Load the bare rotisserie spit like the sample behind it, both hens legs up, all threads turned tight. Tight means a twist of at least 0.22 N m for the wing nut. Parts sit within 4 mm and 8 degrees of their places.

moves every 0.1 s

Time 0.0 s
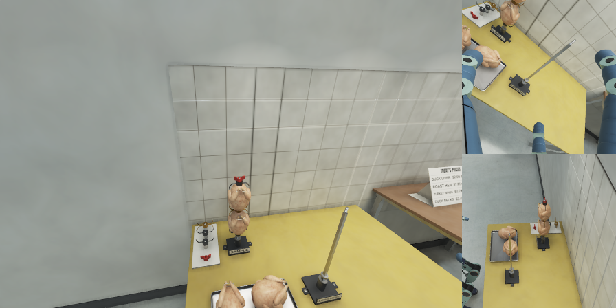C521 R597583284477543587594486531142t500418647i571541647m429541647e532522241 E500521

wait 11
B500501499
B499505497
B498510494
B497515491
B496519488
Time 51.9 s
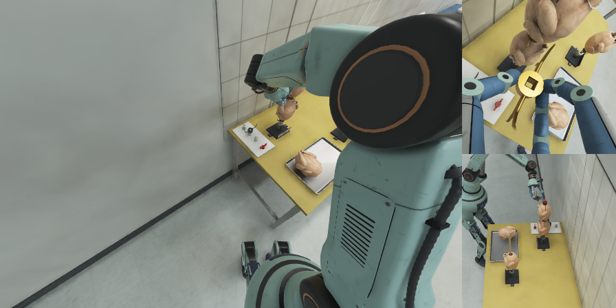C556 R556599390554566552573494432019t500466646i507507646m496507644e544521282 E500556

R535455482504503500500
R534458483504503500500
R531461484504502500500
R526467487503502500500
R520476490502502499500
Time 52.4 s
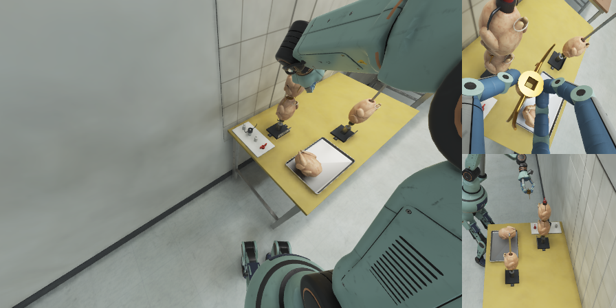C556 R575576380556562555570500428019t500466646i507507646m496507644e551511265 E500556

R510487496
R503496499
hold
R500500500501500500500
hold
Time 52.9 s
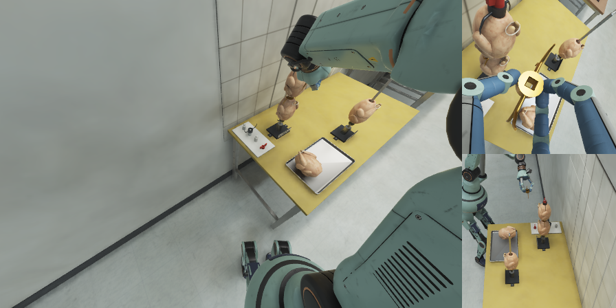C556 R576574380557561555570500428019t500466646i507507646m496507644e552510263 E500556

hold
hold
B499497500
B498491500
B496485500
B494480499
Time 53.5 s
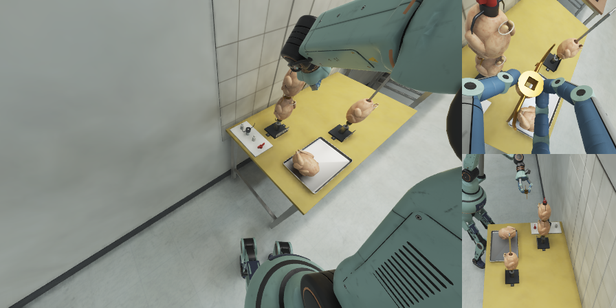C556 R576574380557561555570500428019t500466646i507507646m496507644e551510263 E500556

B493475499
B492471499
B491468499
B491466499
B490466499
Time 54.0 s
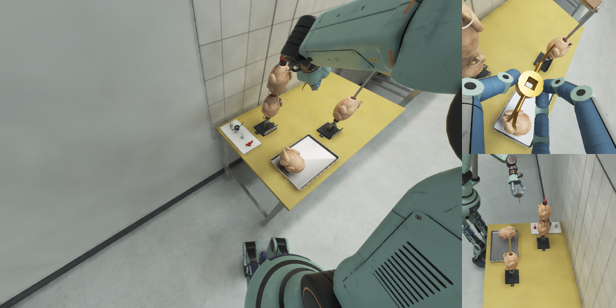C556 R576574380557561555570500428019t500466646i507507646m496507644e550510263 E500556

B490466499
R499499500 B491466499
B492469500
B492472500
B493476499
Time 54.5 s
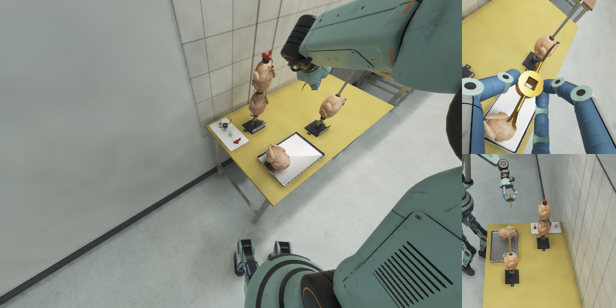C556 R576574380557561555570500428019t500466646i507507646m496507644e550510263 E500556

B495481499
B496487500
B498493500
B500497500
B502495500
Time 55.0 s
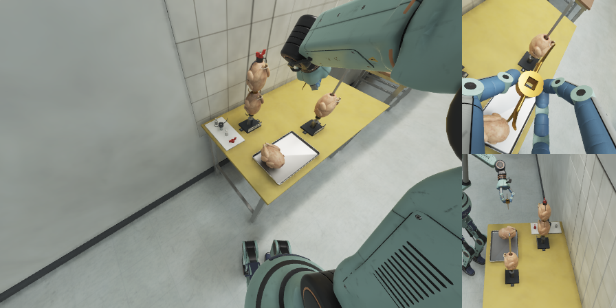C556 R576573380557561555570500428019t500466646i507507646m496507644e552510263 E500556

B505490500
B508483499
B510477499
B512472499
B513469500
